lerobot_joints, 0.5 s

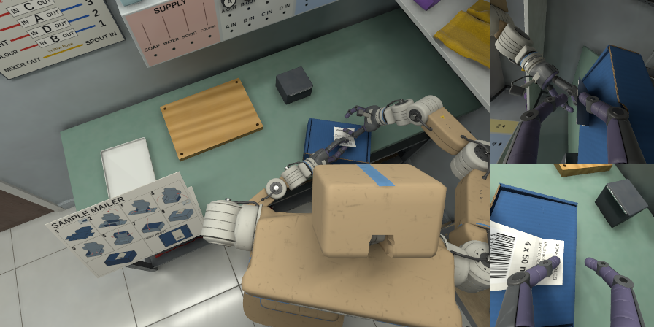R joints 81 17 -90 60 -49 11 129, 542 -60 95, 20 58 -79, 97 0 24, 38, tips 0 -27 146, 0 28 146. L joints 6 8 -41 101 -6 -15 25, 433 -49 126, 70 -71 -10, -26 -12 -96, 17, tips 0 19 147, 0 -15 147. Torso joints 472. Base. Camera -106 170 1173, 36 11 -93, 18 -98 -4
{"right_j1.pos": 81.0, "right_j2.pos": 17.2, "right_j3.pos": -90.0, "right_j4.pos": 59.7, "right_j5.pos": -49.1, "right_j6.pos": 11.2, "right_j7.pos": 128.7, "right_grip.pos": 31, "right_thumb_x.pos": 0.0, "right_thumb_y.pos": -27.5, "right_thumb_z.pos": 145.9, "right_index_x.pos": 0.0, "right_index_y.pos": 27.6, "right_index_z.pos": 146.4, "left_j1.pos": 6.0, "left_j2.pos": 7.5, "left_j3.pos": -40.7, "left_j4.pos": 101.1, "left_j5.pos": -5.9, "left_j6.pos": -14.5, "left_j7.pos": 25.1, "left_grip.pos": 14, "left_thumb_x.pos": 0.0, "left_thumb_y.pos": 18.7, "left_thumb_z.pos": 147.1, "left_index_x.pos": 0.0, "left_index_y.pos": -14.9, "left_index_z.pos": 146.5, "t1.pos": 471.8, "forward.pos": 0.0, "left.pos": 0.0, "turn_left.pos": 0.0}

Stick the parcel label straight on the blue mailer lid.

{"right_j1.pos": 80.0, "right_j2.pos": 17.4, "right_j3.pos": -90.3, "right_j4.pos": 60.5, "right_j5.pos": -48.0, "right_j6.pos": 9.5, "right_j7.pos": 128.4, "right_grip.pos": 38, "right_thumb_x.pos": 0.0, "right_thumb_y.pos": -36.9, "right_thumb_z.pos": 148.0, "right_index_x.pos": 0.0, "right_index_y.pos": 28.8, "right_index_z.pos": 146.8, "left_j1.pos": 1.6, "left_j2.pos": 8.4, "left_j3.pos": -42.0, "left_j4.pos": 108.5, "left_j5.pos": -4.1, "left_j6.pos": -18.2, "left_j7.pos": 22.8, "left_grip.pos": 10, "left_thumb_x.pos": 0.0, "left_thumb_y.pos": 13.3, "left_thumb_z.pos": 145.2, "left_index_x.pos": 0.0, "left_index_y.pos": -15.4, "left_index_z.pos": 146.5, "t1.pos": 471.3, "forward.pos": -0.1, "left.pos": -0.2, "turn_left.pos": 0.0}
